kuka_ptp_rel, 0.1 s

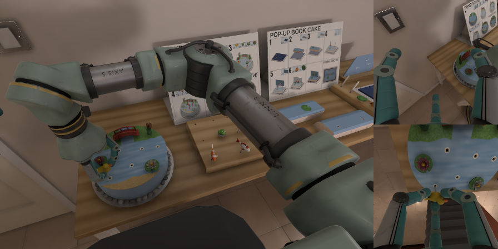R joints 93 -3 -87 94 -126 119 0, 398 99 140, -2 -6 -100, -53 -84 6, 22, tips 0 -20 146, 17 10 146, -16 8 147. L joints 41 85 -19 135 -114 57 -64, 464 295 308, 76 -46 -46, -36 -89 28, 142, tips 0 82 147, 71 -41 147, -71 -41 147. Torso joints 375. Base. Head -19 46. Camera 101 -22 551, 65 -22 -72, -32 -95 0

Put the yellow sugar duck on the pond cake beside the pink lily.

R: PTP_REL {A1 -0.17, A2 0.01, A3 -0.12, A4 -0.01, A5 -0.10, A6 -0.15, A7 0.05}
R: GRIP(7.5)
